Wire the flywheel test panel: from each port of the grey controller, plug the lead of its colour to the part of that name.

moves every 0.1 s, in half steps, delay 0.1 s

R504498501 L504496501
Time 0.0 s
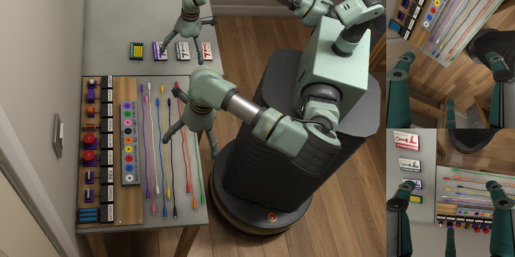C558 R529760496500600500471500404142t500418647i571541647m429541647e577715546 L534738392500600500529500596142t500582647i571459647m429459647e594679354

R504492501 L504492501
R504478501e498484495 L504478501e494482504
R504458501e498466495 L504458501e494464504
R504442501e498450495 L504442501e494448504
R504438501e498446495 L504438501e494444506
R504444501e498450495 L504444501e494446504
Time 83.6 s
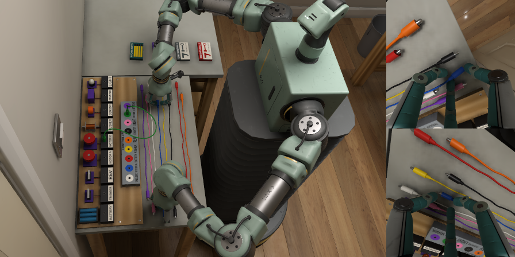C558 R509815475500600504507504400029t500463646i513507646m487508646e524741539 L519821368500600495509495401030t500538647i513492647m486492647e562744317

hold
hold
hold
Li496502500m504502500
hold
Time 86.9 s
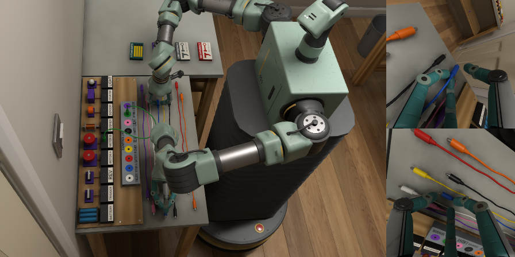C558 R509815475500600504507504400029t500463646i513507646m487508647e524741540 L519817369507562422506421439022t500538647i509495647m491495647e527736362

hold
hold
hold
hold
Lt500496502i497502498m503502498
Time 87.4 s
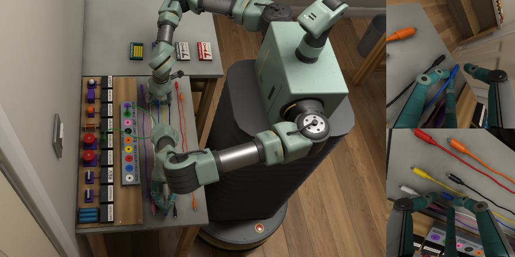C558 R509815475500600504507504400029t500463646i513507646m487508646e524741540 L519817369507562422506421439022t500538647i509495647m491495647e527736362

hold
Lt500496502i497502499
Lt500496502i496503499m504502498
Lt500496502i498501500m502501500
Lt500494501m501500500
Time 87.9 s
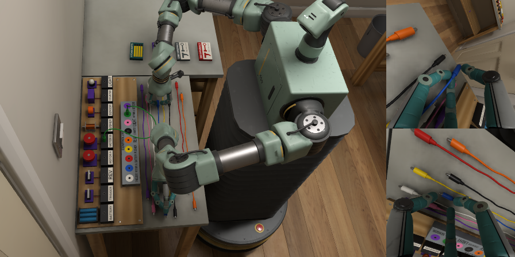C558 R509815475500600504507504400029t500463646i513507646m487508646e524741540 L519817369507562422506421439013t500531650i506497646m494497646e527736362

Lt500492500
Lt500491499
Lt500490498
Lt500490498
Lt500490497
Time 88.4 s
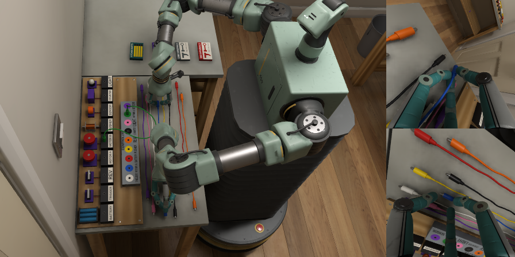C558 R509815475500600504507504400029t500463646i513507646m487508646e524741540 L519817369507562422506421439006t500519649i506496646m494496646e527736362

Lt500490497m501501499
Lt500488496i500502499m501503499
Lt500494497i501501500m499501500
L501494503503500499500t500491495i494506496m506506496
L502488505508500501500t500486493i488509492m512510492
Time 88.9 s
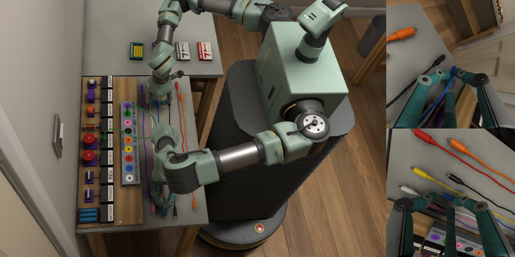C558 R509815475500600504507504400029t500463646i513507646m487508646e524741540 L519817369507562422505422438002t500514647i505495646m495495646e527736362

L501478509518500502500t500484492i484511489m516512489
L502470513528500503500t500485493i486509490m514510490
L500466517537500504500
L500466519543500504500
R501498496 L499472516545500505500
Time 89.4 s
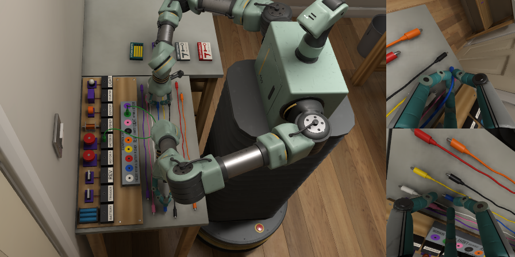C558 R509815475500600504507504400029t500463646i513507646m487508646e524741540 L519812373506577437507437423001t500512647i504496645m495495646e531732350

R502498494 L499478515547500505500t500486492
R503498491 L500482513547500504500
R504498489 L502484511547500504500
R502498488502500501500 L501484511547500505500
R501498490 L501484511547500505500
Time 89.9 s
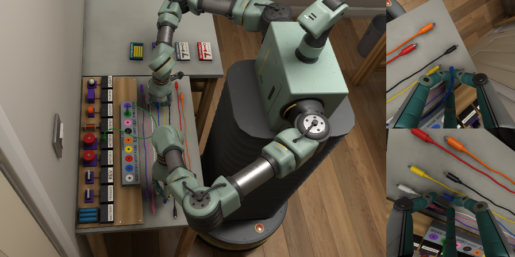C558 R509815473500600505508505400029t500463646i513507646m487508647e523741538 L518809377503596472509472404000t500512647i504496645m495495646e543733333

R503496492 L501484511545500505500
R502496494 L502486511541500503500
L501488511533500503500
L501492509525500502500
R502498501
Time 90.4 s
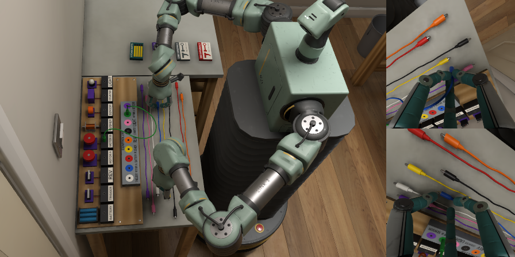C558 R509815472500600505507505400029t500463646i513507646m487508646e522741536 L518807380501600498509498400001t500512647i504496645m495495646e554737322

L501496503506500500500
L502496501502500501500
hold
L504498501
hold
hold
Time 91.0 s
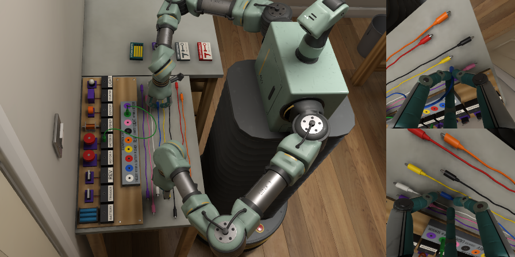C558 R509815472500600505508505400029t500463646i513507646m487508647e522741536 L518806380500600500509500400000t500512647i504496645m495495646e555738321

hold
hold
hold
L501496503
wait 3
R503504499500498500500
R501512498
R501520496
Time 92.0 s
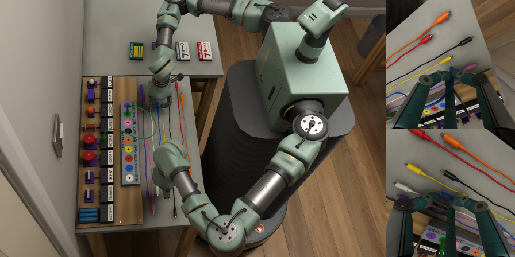C558 R509816471500600505508505400029t500463646i513507646m487508646e522742536 L518806380500600500509500400000t500512647i504496645m495495646e555738321

R501522498500498500500
R503520499
R502516501
R502510501
R502506501
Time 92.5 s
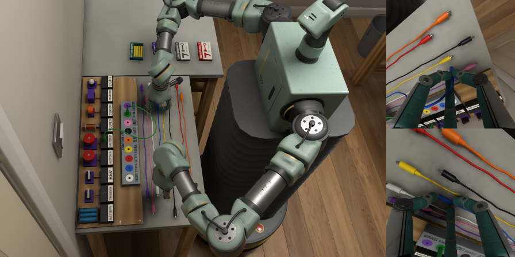C558 R509820471500600505509505401029t500462646i513507646m487508646e523744535 L518806380500600500509500400000t500512647i504496645m495495646e555738321

hold
R504502501
hold
hold
hold
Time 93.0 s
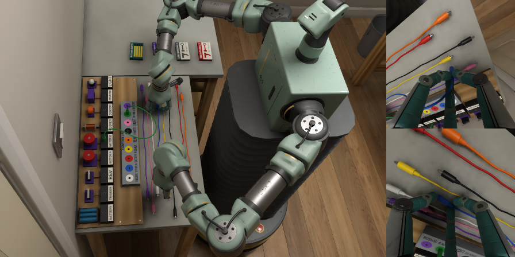C558 R509821471500600505509505401029t500462646i513507646m487508646e523745535 L518806380500600500509500400000t500512647i504496645m495495646e555738321

R501500503
R501498504498500499500
hold
hold
hold
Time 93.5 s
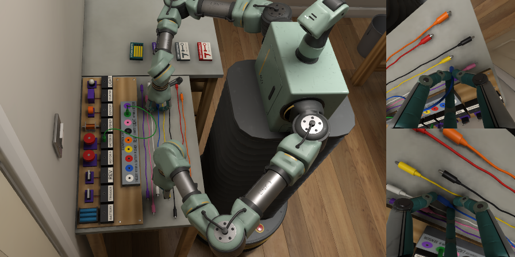C558 R509821471500600505509505401029t500462646i513507646m487508646e523745536 L518806380500600500509500400000t500512647i504496645m495495646e555738321

hold
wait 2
Ri496498500m503498500
hold
Rm503498500
Ri498499500m503498500
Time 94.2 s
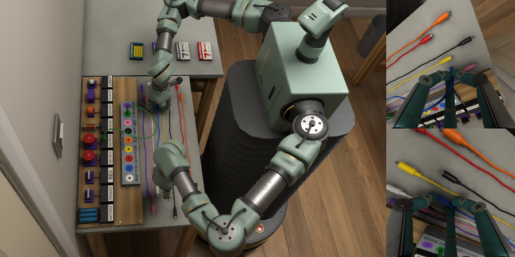C558 R509821471500600505509505401025t500462646i509505646m490506647e523745536 L518806380500600500509500400000t500512647i504496645m495495646e555738321

hold
hold
hold
Rm502498499
Ri498499500m503498499
Rm503497499
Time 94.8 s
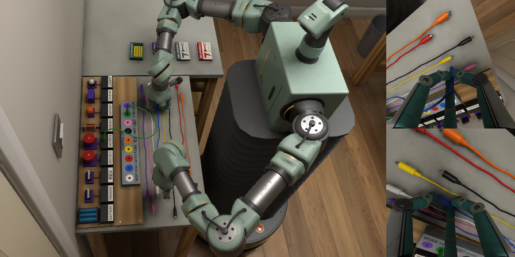C558 R509821471500600505509505401023t500462646i509505647m491505647e523745536 L518806380500600500509500400000t500512647i504496645m495495646e555738321

Ri497499499
hold
Rm502500499
Ri499499498m501502499
Ri500500499m499503500 L502498494
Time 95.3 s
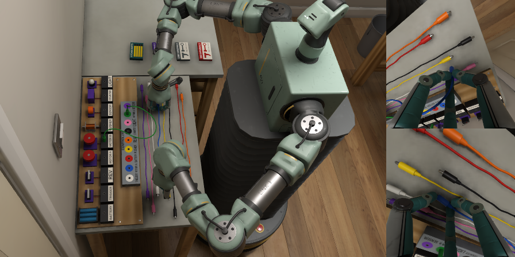C558 R509821471500600504509504401021t500462647i507504646m493504646e523745536 L518806380500600500509500400000t500512647i504496645m495495646e555738321

Ri501500499m498504500 L503498484
Ri501501500m498501500 L505498474
R502498501502500501500i501500501m499499500 L506496470
R502498501504500501500 L506496477
R502496501i500500501
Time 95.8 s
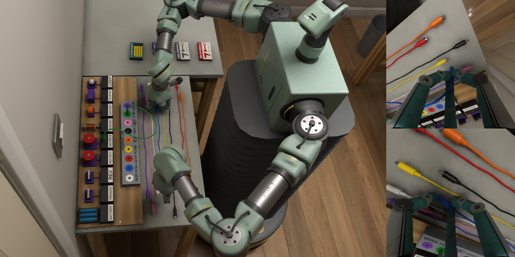C558 R509821472500600505509505401023t500462646i509505646m491506646e523745535 L519806375500600500509500400000t500512647i504496645m495495646e558737318

Rm501499500
hold
hold
R503494499510500501500
R501490496523500501500
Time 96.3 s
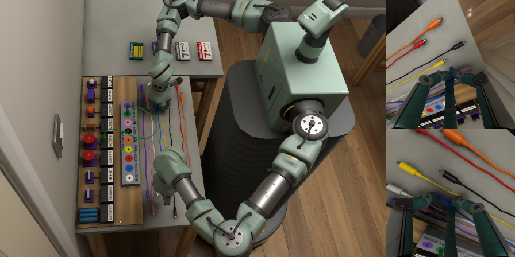C558 R509821472499600509509509401023t500462646i509505647m491505646e522744534 L519806375500600500509500400000t500512647i504496645m495495646e559737318

R502488494535500503500
R502488494541500503500
R502490494543500504500
R502492494545500505500
R504494495545500505500
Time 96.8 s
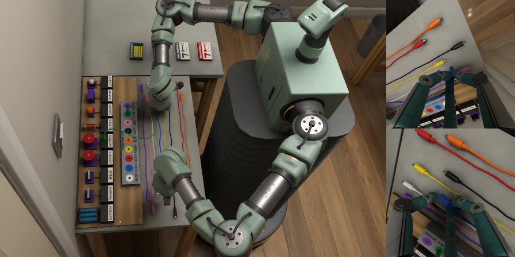C558 R509819471497593536509537407023t500462646i509505647m491505646e515738515 L519806375500600500509500400000t500512647i504496645m495495646e559737318

R504494495545500505500
R504496495543500504500
R502496494542500506500
R501498496543500504500
R503498497543500504500
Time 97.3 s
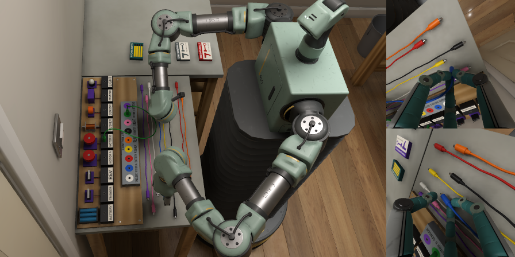C558 R509818470494575565507566425023t500462646i509505647m491505646e513736492 L519806375500600500509500400000t500512647i504496645m495495646e559737318

R503498499535500503500
R503496499526500505500
R502496501514500503500
hold
hold
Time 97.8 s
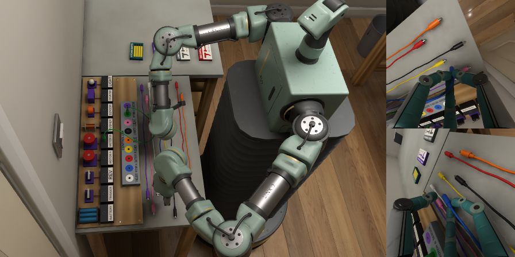C558 R509817470493562578505579438022t500462646i509505647m491505646e514737479 L519806375500600500509500400000t500512647i504496645m495495646e559737318

hold
Rt500504502i497498498m503498499
hold
Rt500504502
Rt500504502
Rt500504502
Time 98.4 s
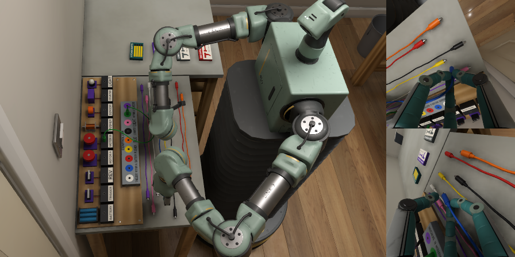C558 R509817470493562578505579438016t500466649i507504646m493503646e514737479 L519806375500600500509500400000t500512647i504496645m495495646e559737318

Rt500506501
Rt500508500
Rt500509499
Rt500509499
Rt500510498
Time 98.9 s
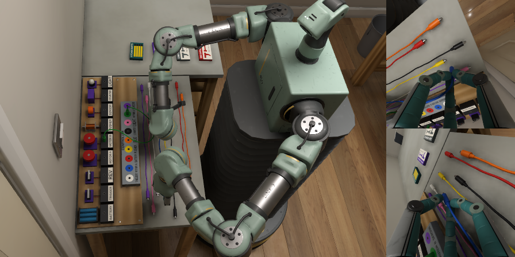C558 R509817470493562578505579438009t500477650i507503645m494503646e514737479 L519806375500600500509500400000t500512647i504496645m495495646e559737318

Rt500510498
Rt500512496i497499500m502499499
Rt500513495i497497500m502498499
Rt500505498i501499500m499499500
R503494499498500499500t500505497i495496496m505496497 L501498504
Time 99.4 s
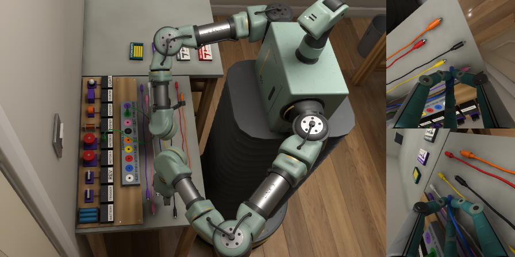C558 R509817470493562578505579438003t500488648i507506647m493505646e514737479 L519806375500600500509500400000t500512647i504496645m495495646e559737318

R501488496492500499500t500508496i491493493m509494494 L501498509
R503478492482500498500t500510495i489492492m512493493 L500498517
R502470488472500497500t500511495m511493493 L500496525
R503466486463500496500t500512494 L500496532
R503468486459500497500 L500496532
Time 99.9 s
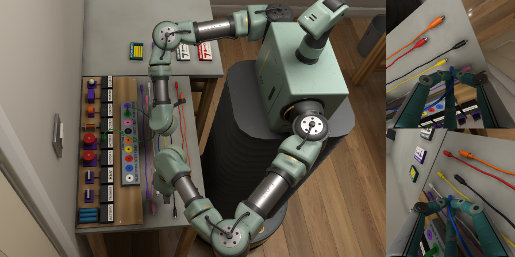C558 R509814468494571570507571429001t500488647i506505645m495504645e513733487 L518806377500600500509500400000t500512647i504496645m495495646e556738320

R505472487454500497500 L499496527
R503476486453500496500t500512494i489492493 L499496521
R504480489453500496500t500513494m511492493 L500498513
R503482491453500495500i489492492
R503484491453500495500t500513493i488492492m511492492
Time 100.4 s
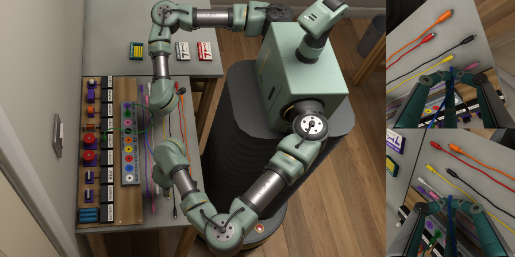C558 R510809463496592538509538408001t500488647i506505646m495504645e513732508 L518806382500600500509500400000t500512647i504496645m495495646e554738322

R503486491453500495500i488491492m512491492
R501486490455500495500t500514493
R503488491459500497500i487491491m512491491
R503488492467500497500
R502490494475500498500t500514492m513491490
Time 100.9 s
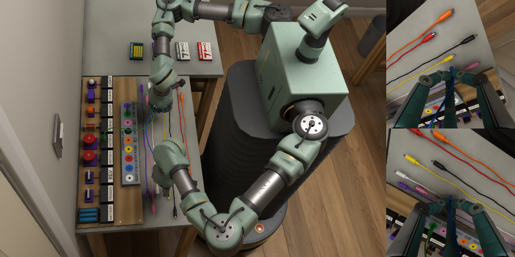C558 R510807460499600509509509401001t500489647i506505646m496504645e517738525 L518806382500600500509500400000t500512647i504496645m495495646e554738322

Rt500515492i486490490
R503496499494500500500m513490490
hold
hold
R504488495500504500500 L496488507500502500500
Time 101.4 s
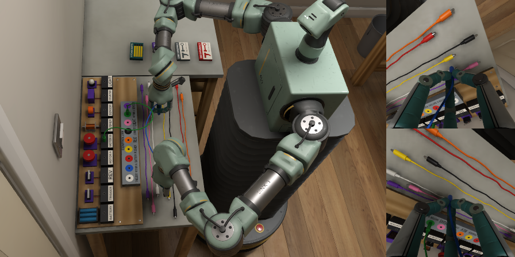C558 R510806459500600500509500400001t500489647i506505646m496504645e519740528 L518806382500600500509500400000t500512647i504496645m495495646e554738322

R506476487500510500500 L485476512500504500500
R508454475499520497500 L468454521500510500500
R510434463499528497500 L453436526499514502500
R512416453499536496500 L439420536499518502500
R514406446501542496500 L431410540499520502500
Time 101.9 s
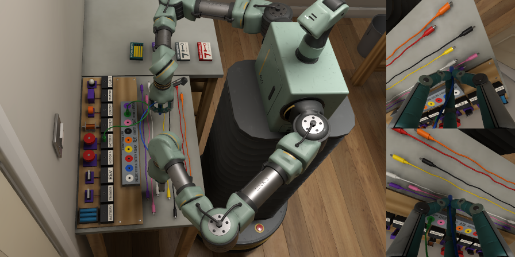C558 R511798454501600500496500400001t500489647i506505646m496504645e516736523 L511798386500600500503500400000t500512647i504496645m495495646e547732327

R513402443501544496500 L426404542502520501500
R516408442501542496500 L426402544501520503500
R516434442501538498500 L426402544501520504500
R516466442501530498500 L426402544498522506500
R515508444501520498500 L426404544499522510500
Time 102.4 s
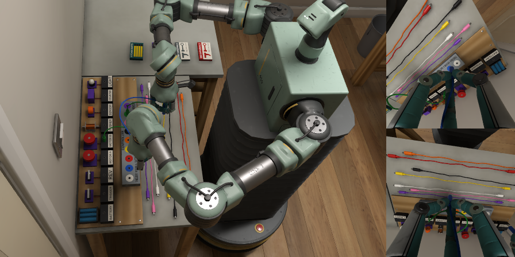C558 R514780441504600500466501406001t500489647i506505646m496504645e512728510 L495778395498600501487500401000t500512647i504496645m495495646e537718340

R513536450499512497500 L423408546497522514500
R511546462 L417418550496524518500
R509538474 L415430551495524520500
R506522487 L417454552496524518500
L425480546496522511500
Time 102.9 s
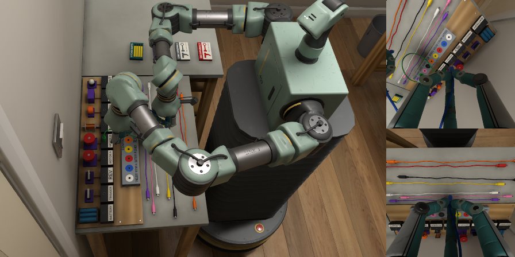C558 R516787432505600500459502409001t500489647i506505646m496504645e512735501 L476760405488599499469496405000t500512647i504496645m495495646e530706355

L442520535496518505500
R502498501 L461552522498512499500
L482580511500506494500
L494596504501502490500
L502602501501500490500
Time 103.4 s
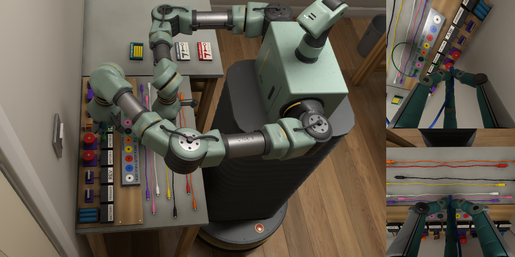C558 R516788431505600499459501409001t500489647i506505646m496504645e512735501 L465771412488599499459495409000t500512647i504496645m495495646e526713366

L502604501501500490500
L502598501501500490500
L504590501501500490500
L504570501
L504550499501500496500
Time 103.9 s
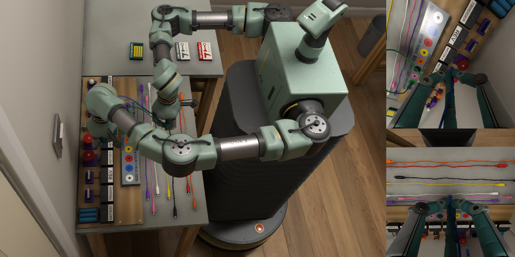C558 R516788431505600499459501409001t500489647i506505646m496504645e512735501 L465791412496600500459499409000t500512647i504496645m495495646e524726370

L503526499501500498500
hold
hold
hold
hold
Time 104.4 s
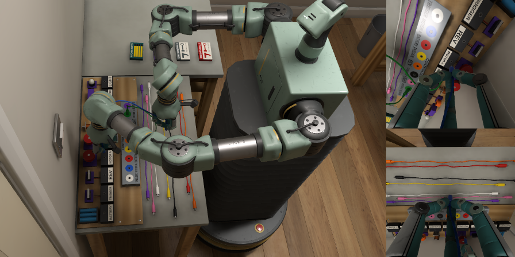C558 R516788431505600499459501409001t500489647i506505646m496504645e512735501 L465796412497600501459500409000t500512647i504496645m495495646e524729371

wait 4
L504496501
hold
hold
L504508501
L504518501
L504532501
L502536501499498502500
L502534501
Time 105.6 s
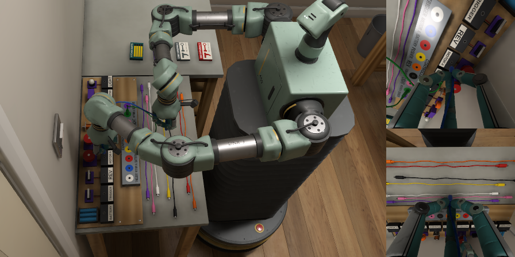C558 R516788431505600499459501409001t500489647i506505646m496504645e512735501 L465801412497600501459499409000t500512647i504496645m495495646e524732371

L503526499
L503518499
L504514499
L504512499
L504514501
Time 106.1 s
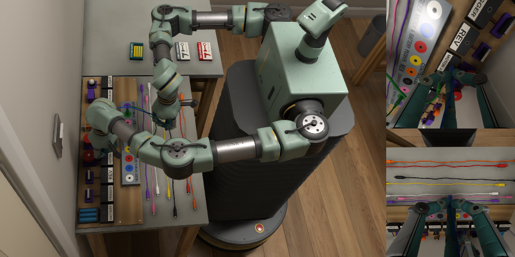C558 R516788431505600499459501409001t500489647i506505646m496504645e512735501 L465806412497600500460499408001t500512647i504496645m495495646e525735372

L504516499
L504520499
L504518499
hold
L504512499
